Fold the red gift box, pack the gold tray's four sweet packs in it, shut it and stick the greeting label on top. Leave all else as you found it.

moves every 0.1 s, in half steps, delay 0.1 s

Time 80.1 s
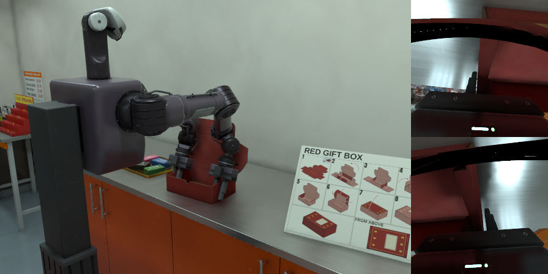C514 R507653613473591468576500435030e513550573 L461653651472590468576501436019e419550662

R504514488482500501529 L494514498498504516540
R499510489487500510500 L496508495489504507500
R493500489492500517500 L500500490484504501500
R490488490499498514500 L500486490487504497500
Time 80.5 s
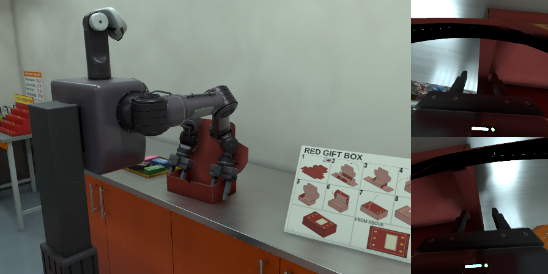C514 R508653613476591466575495434065e511550575 L460653651469590471576506436063e421550661

R491462485509498502500 L501458493501502488500e464462520
R493432487522500484500 L499430494519502479500
R491408488531500473500 L498408493531502473500
R489404489534496473500 L495406494532502472500
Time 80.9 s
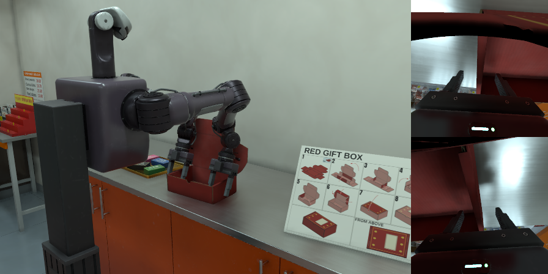C514 R508646613477594474575500434074e521542564 L462645652477594474575500434073e411542666

R490434490527468485500 L497434500521518476500
R490474490517434498500 L498476506505540486500
R491496488512418504500 L501496511499550492500e501482493
R493498487509416505500 L500498510499552494500
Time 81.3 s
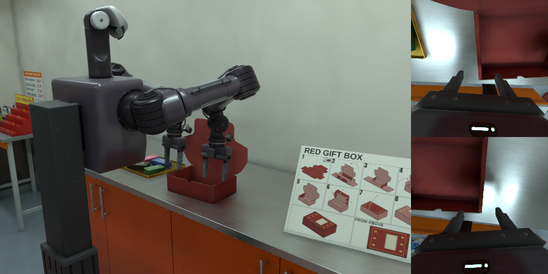C514 R505631610492599491590503456074e527531551 L461631651492599491565498424073e399533669

R489494481508414503500 L495492504501552493500
R486490479509414502500 L492490501501552493500
R483492479509414502500 L490492500501552493500
R485494481508414503500e495476494 L493494502502550494500
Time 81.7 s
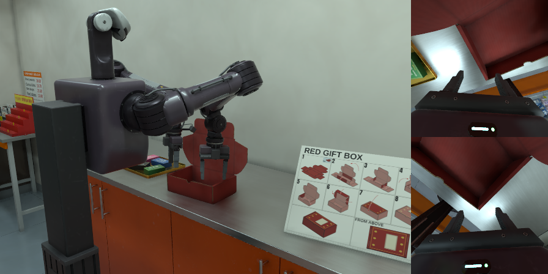C514 R503630608495600494598506519074e527527548 L461630653494600494530496405073e397529668

R488494483506414502500e494476495 L496494505502550494500
R489494484507414501500e492476494 L496494505502552494500
R489494484507416501500e492476494 L496494505504552495500
R488492483506414499500 L494492505504552495500
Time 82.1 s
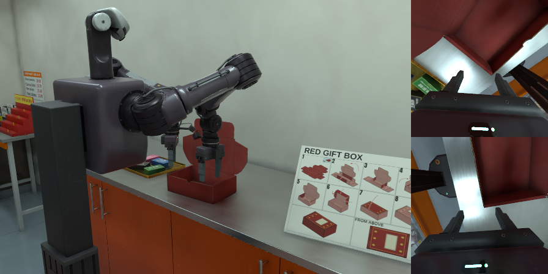C514 R501629604497600496565505576074e525522545 L459629654497600496491496401073e395526668

R486492482507414498500 L493492502504550495500
R488494483505418496500 L495492504504548495500
R491496488502448497500 L496496502501532498500
R498498493500482500500
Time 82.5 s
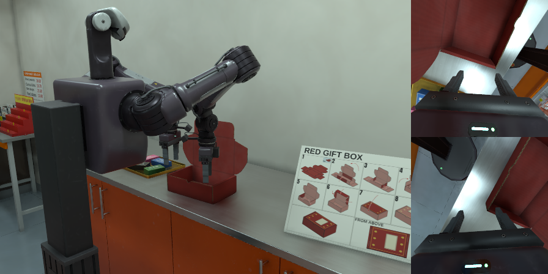C514 R498627601500600500507500600074e524517543 L459627655500600500454500411073e393524667

hold
R501500498500500500500
hold
hold
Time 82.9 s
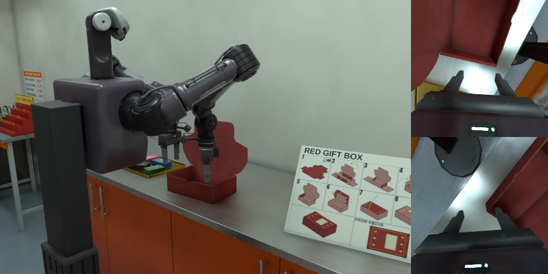C514 R498627600500600500498500600074e524516543 L459627656500600499449499414073e393524667

L497498498501500498500
R498498496 L495498496
hold
L498500499
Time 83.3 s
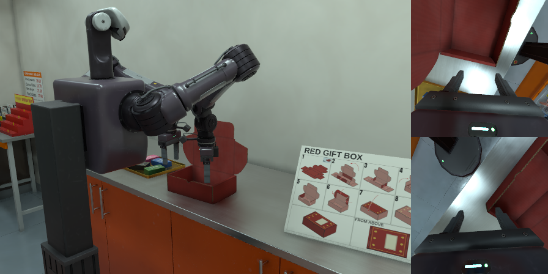C514 R498627600500600500498500600074e524516543 L458627655500600500449500414073e392523667

L498500499
hold
B500502501
B502509505
B505521510
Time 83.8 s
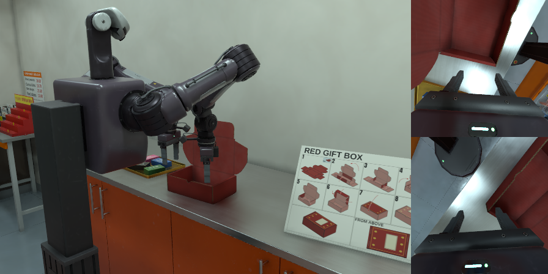C514 R498627600500600500498500600074e524516543 L458627656500600500449500414073e392524668

B508532515
B509542520
B510549524
B512554526
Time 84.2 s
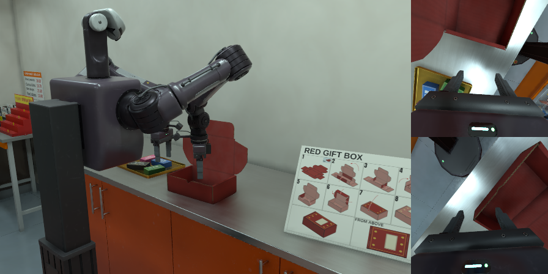C514 R489627614500600500494500600074e516516560 L446627668500600500453500412073e379524678

B513557527
B512558527
B511556527
B511551525
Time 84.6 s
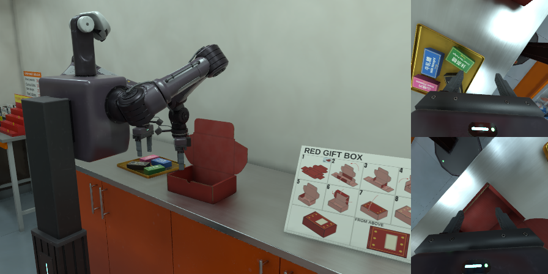C514 R468627642500600500486500599074e501516589 L421627692500600500461500408073e354524696

B510545522
B508536518
B506526513
B503515507
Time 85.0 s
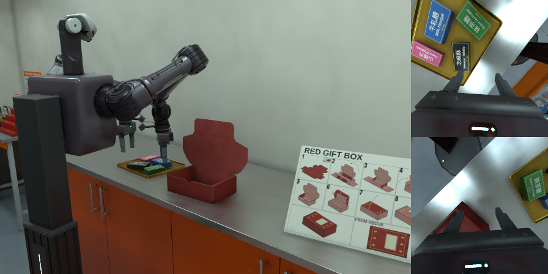C514 R449627663500600499479501598074e486516612 L399627710501600500467500406073e333524709

hold
hold
hold
hold
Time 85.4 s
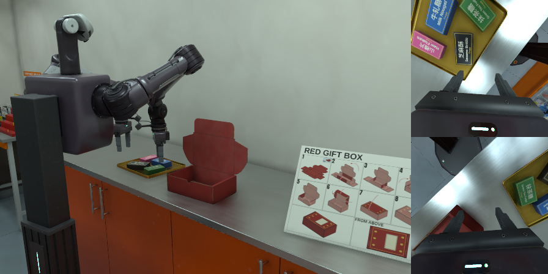C514 R446627666500600500478500598074e483516615 L396627712500600500468500405073e329523711

hold
hold
hold
hold
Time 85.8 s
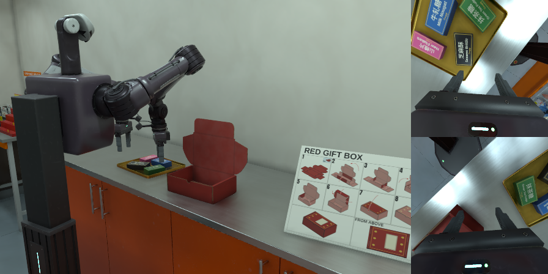C514 R446627666500600500478500598074e483516616 L395627713500600500468500405073e329524711

hold
hold
R547498468500536500500e541528452 L515518511
R593498440500572500500e574552398 L530540527500498500500
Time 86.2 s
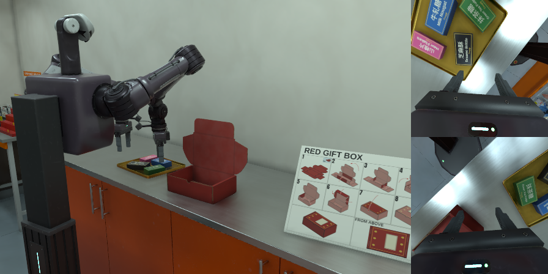C514 R446627666500600500478500598074e483516616 L396627712500600500468500405073e328524711

R616502423500584500500e570554375 L540548529
R617502422500584500500 L543544529501496502500e549540508
R611500424502584499500 L537544529e546550508
R599498432500578497500 L530542527502498499500e541544505
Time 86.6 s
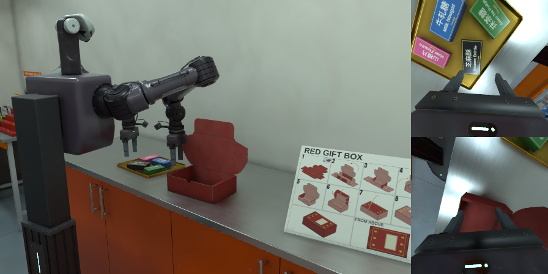C514 R469627652499600500536500593074e497527590 L404637719500600500470500405073e338530713

R559498458499548498500 L516526518
hold
R497498500499502498500
hold
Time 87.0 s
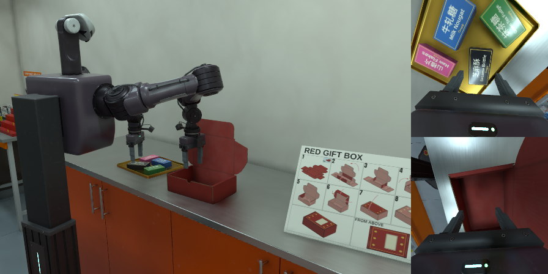C514 R483627642500600500568500574074e499531575 L408643723500600500471500404073e343536713

hold
R499498498
R500496500
L500498500
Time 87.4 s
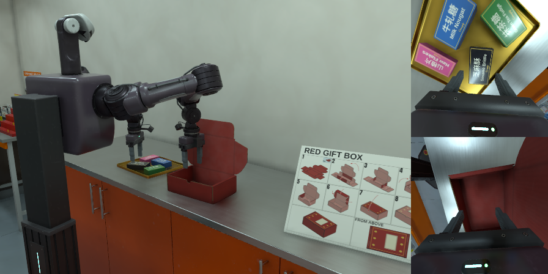C514 R483627642500600500568500573074e499531575 L408643723500600500471500404073e343536713

L498498501
hold
R497498500
hold
L496508498
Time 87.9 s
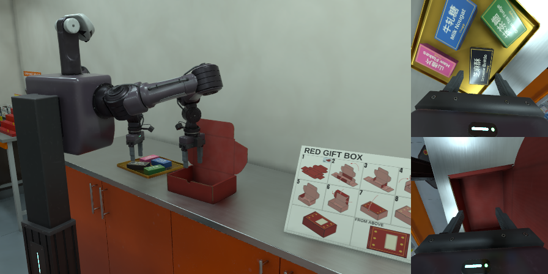C514 R483627642500600500568500573074e499531575 L408642723500600500471500404073e344536713

L496526498
L494540500
L494544500
L495532497
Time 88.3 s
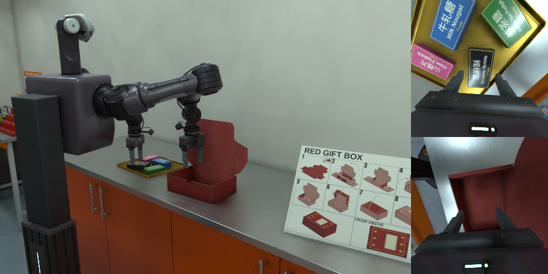C514 R483627642500600500568500573074e499531575 L408648723500600500471500404073e344539713

L496514498
L496502498
hold
hold
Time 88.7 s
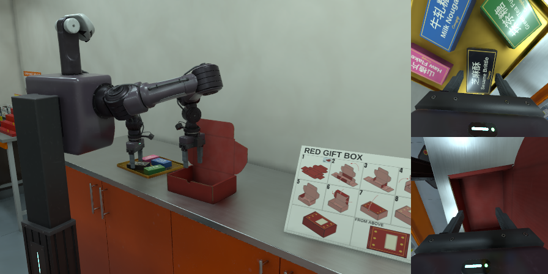C514 R483627643500600500568500574074e499531575 L408652723500600500471500404073e345541714

hold
hold
L496500501
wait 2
L497498500
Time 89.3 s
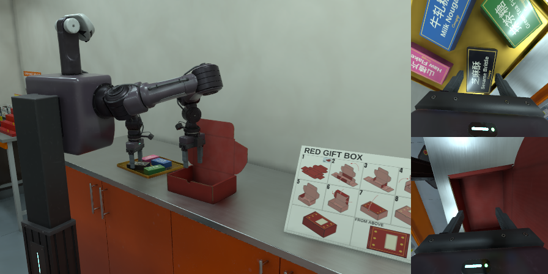C514 R483627643500600500568500574074e499531575 L407652724500600500471500404073e345542714

hold
L497498500500498500480
hold
hold
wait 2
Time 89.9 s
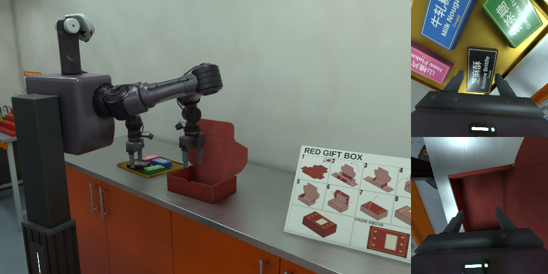C514 R483627643500600500568500573074e499531575 L407652724500600500471500404067e345542714

hold
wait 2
L499488498
L499472498
L497450500
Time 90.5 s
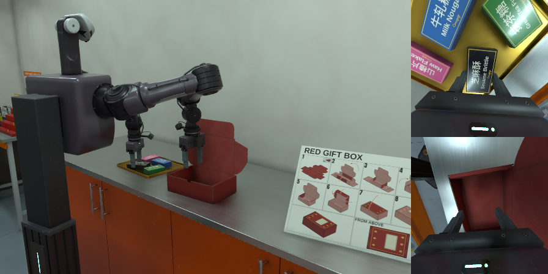C514 R483627643500600500568500573074e499531575 L407651724500600500471500404058e345541714

R491498505500496500500 L493436498e489464496
R460500534496480495500 L474446501500502500500e476462497
R428504566494464492500 L453466506500504500500e459480501
R413508589495456491500 L441478511499506498500e453484500
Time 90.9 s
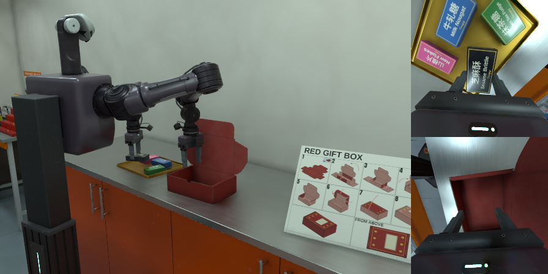C514 R480627645501600499563500578074e498529581 L406640723500600501471501404058e340534713

R414510597498452491500 L439480512e452486499
R421510596502446493500 L443478507500504500500e449496499
R424510593503440495500 L446476501500506500500e446506498
R424514593502434496500 L446476501e446504496
